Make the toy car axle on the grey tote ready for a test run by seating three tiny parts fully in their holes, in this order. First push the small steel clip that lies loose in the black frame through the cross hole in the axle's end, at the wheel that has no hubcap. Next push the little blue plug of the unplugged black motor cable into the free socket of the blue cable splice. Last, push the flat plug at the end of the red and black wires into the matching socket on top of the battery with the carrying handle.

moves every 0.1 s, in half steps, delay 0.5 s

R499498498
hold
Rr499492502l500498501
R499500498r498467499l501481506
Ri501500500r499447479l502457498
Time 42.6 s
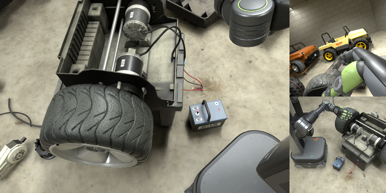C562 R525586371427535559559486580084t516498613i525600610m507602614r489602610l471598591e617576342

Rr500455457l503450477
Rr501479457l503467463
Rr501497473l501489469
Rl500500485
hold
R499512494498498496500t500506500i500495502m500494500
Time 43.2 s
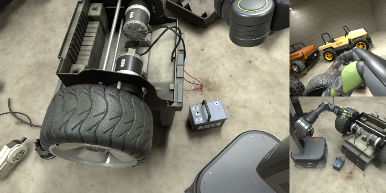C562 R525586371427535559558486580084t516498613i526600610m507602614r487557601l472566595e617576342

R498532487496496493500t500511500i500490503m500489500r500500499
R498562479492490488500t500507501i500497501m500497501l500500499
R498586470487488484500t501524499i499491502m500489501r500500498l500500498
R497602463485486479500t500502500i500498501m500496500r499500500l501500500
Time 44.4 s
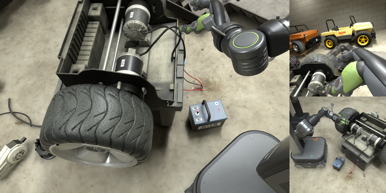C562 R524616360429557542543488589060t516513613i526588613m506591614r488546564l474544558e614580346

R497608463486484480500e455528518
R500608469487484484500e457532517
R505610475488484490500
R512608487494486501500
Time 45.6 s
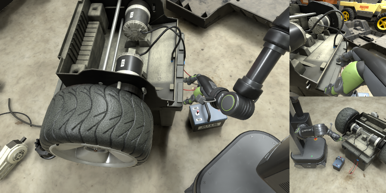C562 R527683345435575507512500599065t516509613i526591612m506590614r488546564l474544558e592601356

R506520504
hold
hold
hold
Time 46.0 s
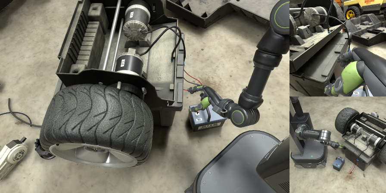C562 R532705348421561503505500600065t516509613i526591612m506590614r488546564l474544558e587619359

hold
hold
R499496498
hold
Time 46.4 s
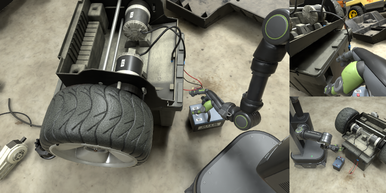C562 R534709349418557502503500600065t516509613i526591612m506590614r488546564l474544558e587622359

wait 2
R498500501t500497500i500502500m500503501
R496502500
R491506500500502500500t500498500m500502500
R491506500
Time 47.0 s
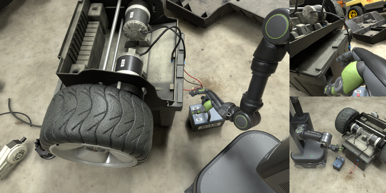C562 R533708349418557502503500600065t516509613i526591612m506590614r488546564l474544558e587622359

R491506500501502502500
R491506500
R489508501
R489508501498500501500
R491508500
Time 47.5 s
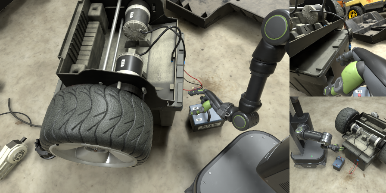C562 R532709349418557503503500600069t516507613i526591612m507593614r488546564l474544558e586622359

R491506500501500502500
R491506500
R489506501501502502500
R489506501
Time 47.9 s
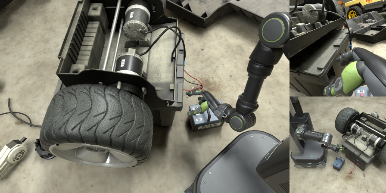C562 R530711349417556503504500600069t516507613i526591612m507593614r488546564l474544558e585624358

R489506501
R489506501
R488506499501500502500
R487508500i501502500
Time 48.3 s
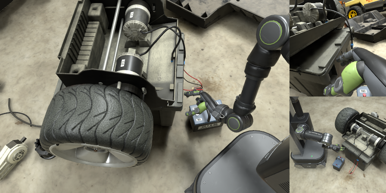C562 R528712350417555504504500600069t516507613i526591612m507593614r488546564l474544558e584626358

R487506500499500503500
R485506501
R487504500i502501500
R487504502i502501500
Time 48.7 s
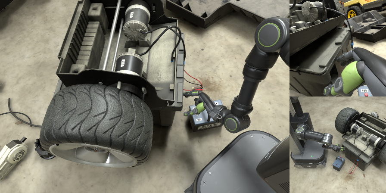C562 R527714350417555505506500600069t516507613i525591612m507593614r488546564l474544558e583628357

R487506502501500502500
R485506501i502500500
R485504501i503499500
R487504500
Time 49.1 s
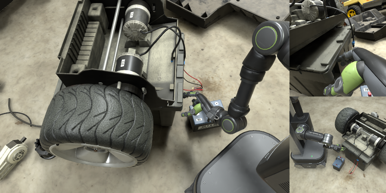C562 R525716350416554505506500600070t516507613i525593612m507593614r488546564l474544558e582630357

hold
R493500499
Ri502501500
hold
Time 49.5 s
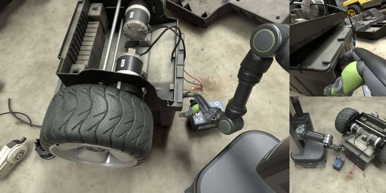C562 R523717350416553506507501600070t516507613i525594612m507593614r488546564l474544558e581632356

hold
Rt500503500i501495501m500496500
Rt500504500i500495501m500495500
Rt500504500m500495500
Rt500504500m500495500
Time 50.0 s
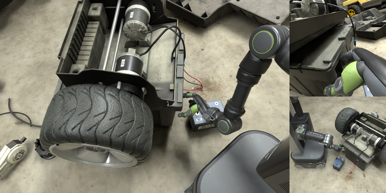C562 R522718350416553506507500600070t516507613i526593612m507593614r488546564l474544558e581632356

Rt500504500m500495500
Rt500504500m500495500
Rt500504500i501501500m501500500
Rt500504500m500501500
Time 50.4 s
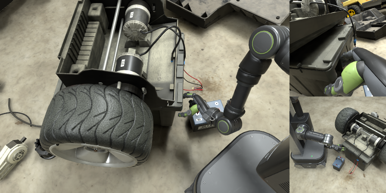C562 R522718350416553506507500600065t516510613i525592612m506589614r488546564l474544558e581632356

Rt500504500
hold
Rt501511499i501494501m500493500r500500499l500500499
Rt502529492i500485502m500484498r500500498l500500498
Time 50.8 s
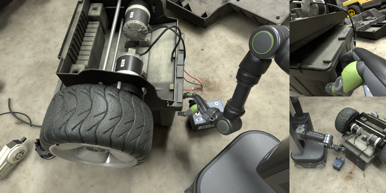C562 R522718350416553506507500600058t516515613i525592612m507587614r488546564l474544558e581632356

Rt505544482i500476501m500476495r500500497
Rt506545480i500475501m499475495l501500498
Rt507545479i500474500m499473493r500500498l501500498
Rm499472493r500500498
Rt509544479r500500498l500500498
Rt510538480i500474498m498472492r500500498l500500498
hold
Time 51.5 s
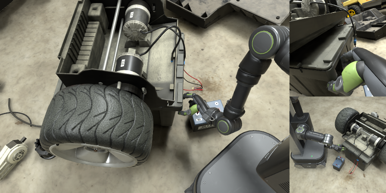C562 R522718350416553506508500600051t515521613i524589613m507586614r488546562l474544556e580633355

Rr500500498l500500498
R496496502
R500496513498494501500
R506496530500490500500t511539478r500501498l500501499
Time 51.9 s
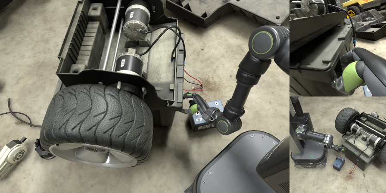C562 R522718351416553507508499600038t511529611i524584613m507582614r488546559l475544554e581633356

R511496548500488500500i500478498m499475492
R515496564502488499500i501483499m499479493
R516496577503490501500t510548476i500484498m499482494r500501499
R521494586504492500500
R520494588503492501500
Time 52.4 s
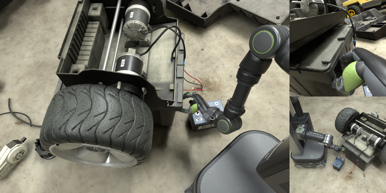C562 R522718352415553505506501600037t511527612i523581614m507580614r488546557l475544552e582631356

R516494584502492499500
R512494581504492500500
R509494580504492500500
R508494581503492501500
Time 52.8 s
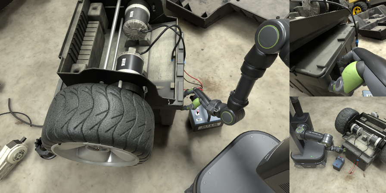C562 R525718359415553497497501600037t514516613i523570614m506569612r488547555l474545551e586627359

R508494581503492501500
R506494582504492500500
R506494582504494500500
R504494583503494501500
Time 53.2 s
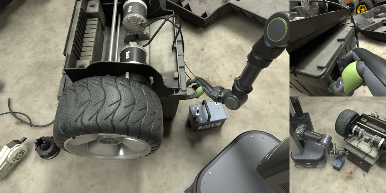C562 R528718371416553490490501599037t513516613i523569614m506569612r488548555l474545551e591624361

R502494575503494501500
R500494563503496501500
R498494546
R497494530503502501500
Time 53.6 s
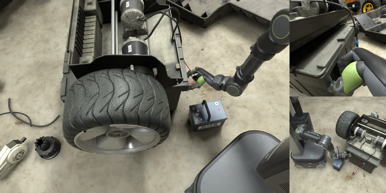C562 R530718382417553484482501598037t514516613i523569614m506568612r488548555l474545551e594624361

hold
R497494521
hold
hold
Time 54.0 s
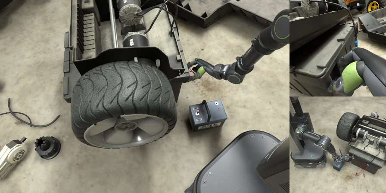C562 R530718392418553479476502597037t513516613i523569614m506569612r488548555l474545551e595625362

R500494513t505538489i500494499m500492497
R501494506t501510499i500499500m500498499
R500494504t500499500i500501500m500501500
Rt500498500i500501500m500501500
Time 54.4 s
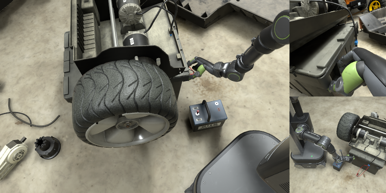C562 R531718392418553479476502597037t514516613i524569614m506568612r488548555l474545551e595625362

Rt501499500i500502500m500502500
Rt501500499i500504500m500503500
Rt502499499i500509500m500508501r500500501l500500501
Rt504498500i501516500m500514502r500499504
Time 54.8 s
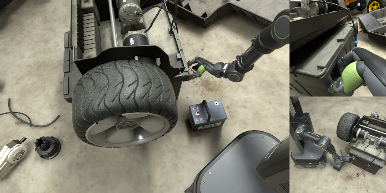C562 R531718392418553480477501597040t513514614i524570614m506569613r488548555l474545551e595624362

Rt505499500i502517499m500514501r500499503l500499504
Rt506501500r500499505l500499503
Rm500505500r500500503
Rt506502500r500500503l500500501
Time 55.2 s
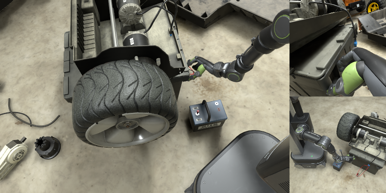C562 R530718393417553481477500597046t512510613i523570614m506573613r488548555l474545551e595624362

Rt506503501r500500503l500500503
R511490499t507503501
R532480497
R549472495t507503501l500500501
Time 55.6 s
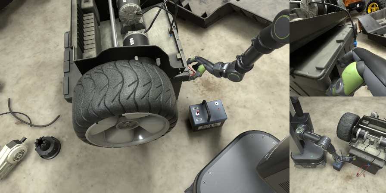C562 R531718393417553481477500597059t514510613i525583614m506586614r488546560l474544555e595625362

R556472492
R546480494t498500500
R525488496t496499500
hold
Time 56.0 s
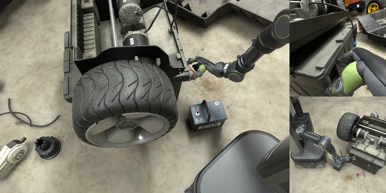C562 R533716393417553481477500597058t517512613i525584613m507588614r488546563l474544557e597623362

Rt497499500
hold
hold
hold
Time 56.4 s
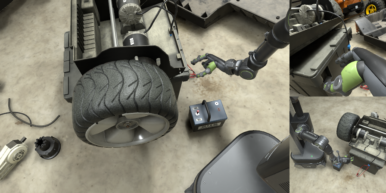C562 R542712392417553481478500597057t519513614i525584613m507588614r488546563l474544558e602618363

Rt500499500i500504500
Rt500496500i498508499m499488497
Rt500492500i495511497m499473486
Rt500488500i494512497m499467469
Rt500489500i495510497m500476463
Ri496507497m501489475
Rm501497489
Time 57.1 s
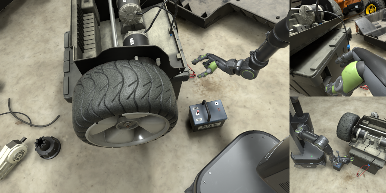C562 R542712392417553481477500597059t516512614i525586613m506587614r488546563l474544558e602618363

Rm501498495
Rm500499496
R498488501502500495500t501505500i500497502
R494470501503498487500
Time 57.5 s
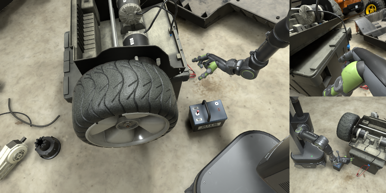C562 R542712392417553481477500597059t516499614i519598610m505552580r488546563l474544558e602618363

R487448502505498479500t500504499
R486430503506498472500t500502499
R484420504508498467500t500503499
R484416504508496467500t500505500i500499500
